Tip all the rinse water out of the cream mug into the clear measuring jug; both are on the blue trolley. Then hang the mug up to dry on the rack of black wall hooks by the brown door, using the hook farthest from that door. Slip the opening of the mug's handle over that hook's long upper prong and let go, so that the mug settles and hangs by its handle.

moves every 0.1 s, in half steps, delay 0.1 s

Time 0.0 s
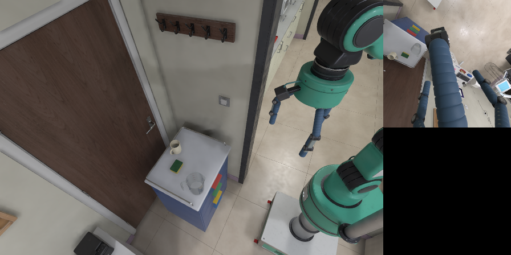C552 R562620336494600493579501439128e677608359

hold
R495506504
R490516510501498502500
R477534519504498505500
R465554531505496506500
R455570541508496507500
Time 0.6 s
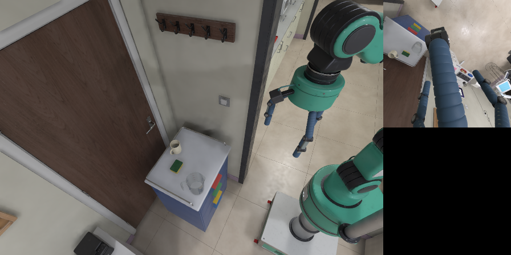C552 R558625339492600494580503440128e677608359

R447580547509494508500
R446582548508494511500
R444584549508494511500
R444582549508494511500
R444584549508494511500
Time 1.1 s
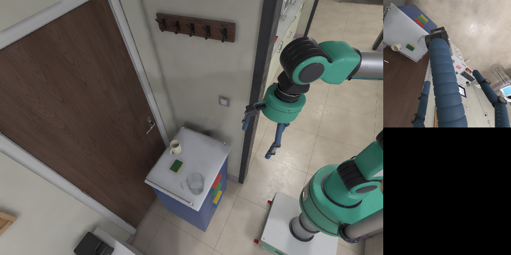C552 R545647351485599500582512445128e678608358

R444584549510496510500
R444584549510496510500
R441586549508494511500
R446586548508494511500
R447582549510494513500
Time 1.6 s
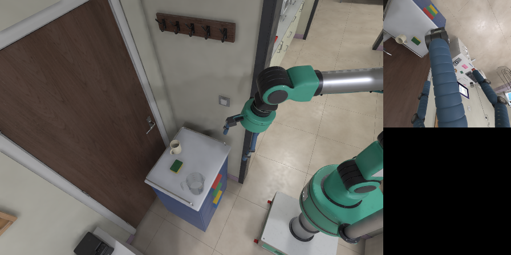C552 R530669364477597506584522450128e674609358

R443586547510494513500
R443584547508494511500
R444584549510494510500
R444586549510494510500
R444586549508494511500
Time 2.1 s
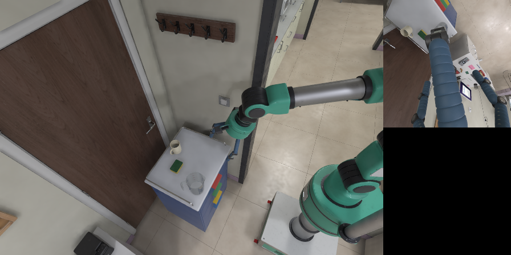C552 R516692378469594512584533457128e666609358

R444582549510494513500
R444584549510496513500
R443584547508494511500
R444584549508494511500
R446584548508494511500
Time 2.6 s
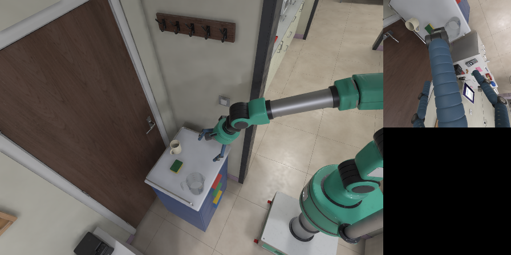C552 R501714391461591516583542464128e653612360

R445584546508494511500
R446582545508496511500
R451576544508496511500
R462560533507496510500
R472538523505496506500
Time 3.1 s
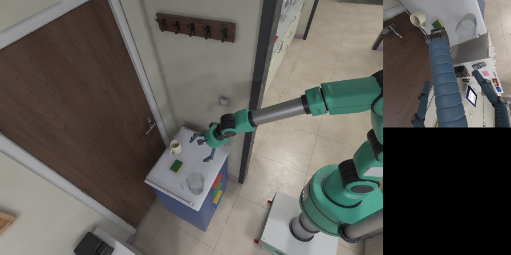C552 R488735403453586520581551471128e637616365

R484520512
R494506505502500503500
R500500500
hold
hold
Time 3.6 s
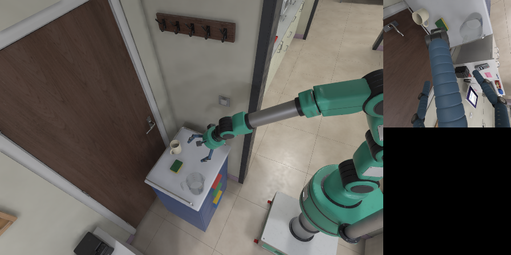C552 R485739405451584521580553473128e633618366

R497504502502496499500
R494510509503492498500
R486522521509482496500
R477536532515472494500
R469550545521460492500
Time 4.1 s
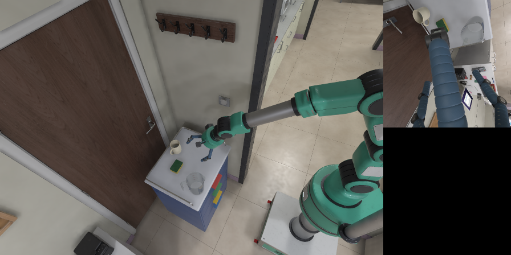C552 R483743408451585521584552483128e630619367

R462562556526452491500
R458570561528446491500
R458572564530442490500
R456572565530442490500
R454572566531442492500
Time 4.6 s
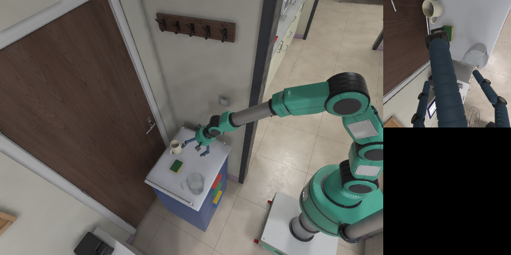C552 R473760424451585518584541536128e614627376

R454574566531442492500
R458574564531442492500
R456574565532442493500
R456574565532442493500
R456574565532442493500
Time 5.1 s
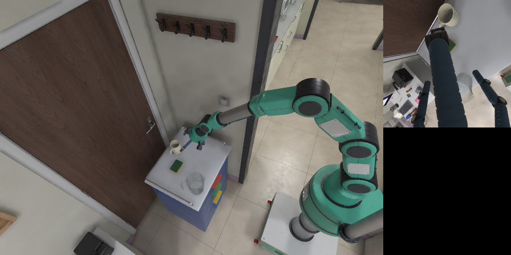C552 R462780441450586515553517583128e596640389

R456574565532442493500
R456574565532442493500
R455572563531442495500
R455572563531442495500
R457572562532444496500e455578546
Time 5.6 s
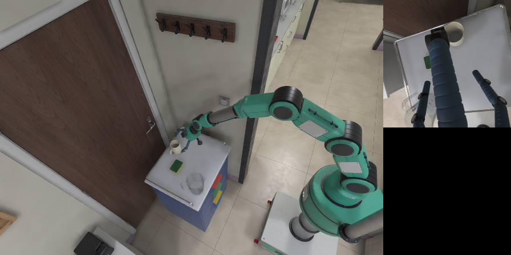C552 R450799459450586512502488599128e581659402

R462564556528450497500e459572543
R467552547523458498500e467562537
R476538535517468500500
R484524522513480500500
R491510512507490500500
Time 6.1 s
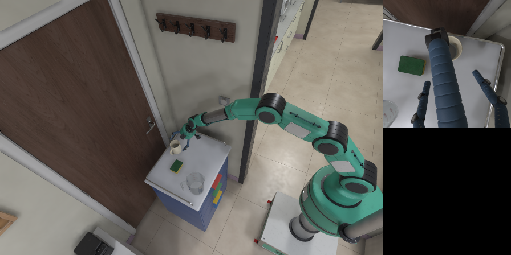C552 R442814471450586509463469587128e572677413

R496502505503496500500
R500500500
hold
hold
hold
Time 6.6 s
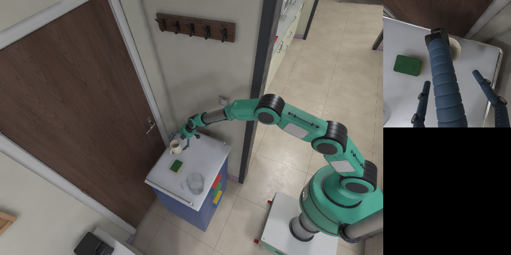C552 R441815472449586510460467586128e571679414

R490518503500502500500
R478540507500504500500
R464566509500506500500
R457574512501506502500
R457574509501504502500
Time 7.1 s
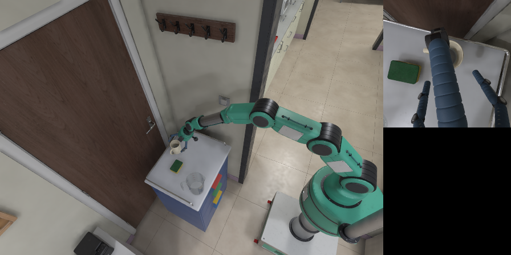C552 R436825474450586511463467587128e567687415

R459566508501502502460
R469544505501502502460
R481526502500502503460
R492512499
R497504500501500502500
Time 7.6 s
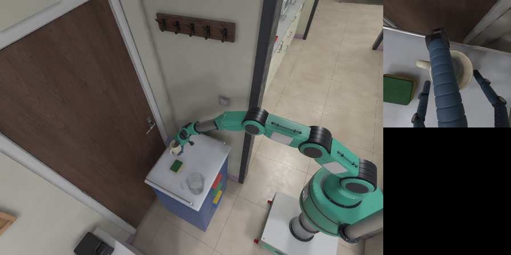C552 R428838476450586512465467588121e559703417

R500498500501500502460
R500498500500500500460
R500500500500500500490
R500500500500500500490
R500500500500500500490
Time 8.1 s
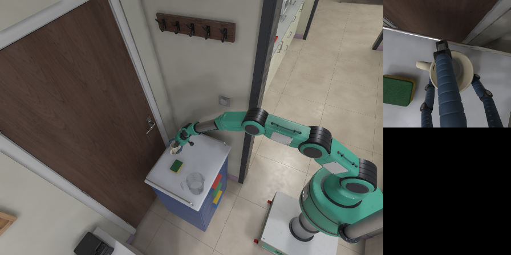C552 R428838476450586512465467587088e559704417

hold
hold
R500490500
R500478500
R500456500
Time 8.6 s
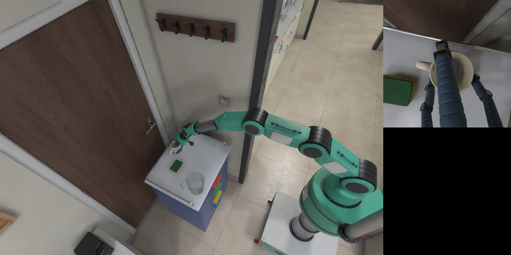C552 R428838476450586512465467588088e559704417

R502436499
R504418495
R504406489497502500500
R506398485494504499500
R506396485494504499500
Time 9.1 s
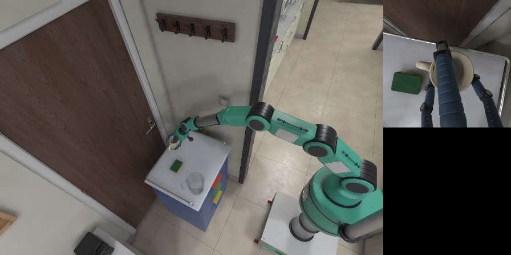C552 R428819474449585512466467588088e563692415

R507396482495504496500
R508396481495504496500
R509400478493504498500
R513408473494506499500
R516426461494506499500
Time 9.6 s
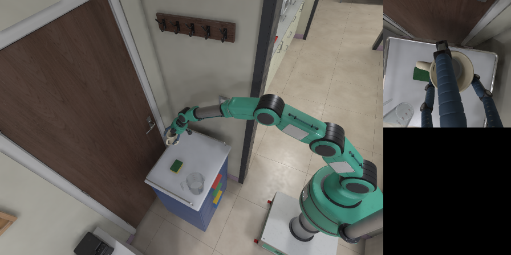C552 R431793469451587510469472591088e569676410

R524452445493506498500
R531480427492506496500
R537496415490506497500
R541506407490508497500
R540510406490508497500
